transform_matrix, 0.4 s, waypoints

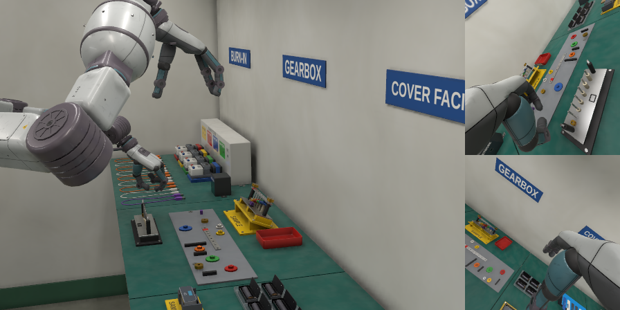R 630 -290 539, 0 0 -100, 100 0 0, 119, tips 21 -14 152, 30 130 154, 6 130 155. L 657 331 119, 14 13 -98, -78 63 -3, 8, tips 24 -38 133, 26 -78 135, 9 -54 91. Base. Camera 266 -1655 691, 32 92 -22, 94 -34 -2
right matrix: 0.001 1.000 0.000 0.630 1.000 -0.001 0.001 -0.290 0.001 0.000 -1.000 0.539; gripper: 0.119; thumb: 0.021 -0.014 0.152; index: 0.030 0.130 0.154; middle: 0.006 0.130 0.155
left matrix: -0.612 -0.779 0.138 0.657 -0.769 0.627 0.127 0.331 -0.185 -0.028 -0.982 0.119; gripper: 0.008; thumb: 0.024 -0.038 0.133; index: 0.026 -0.078 0.135; middle: 0.009 -0.054 0.091
base: 0.000 0.000 0.000

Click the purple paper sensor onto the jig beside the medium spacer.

right matrix: 0.001 1.000 0.001 0.630 1.000 -0.001 0.002 -0.290 0.002 0.001 -1.000 0.539
left matrix: -0.669 -0.719 0.189 0.681 -0.690 0.695 0.203 0.330 -0.277 0.006 -0.961 0.121; thumb: 0.024 -0.038 0.134; index: 0.027 -0.079 0.135; middle: 0.009 -0.054 0.093
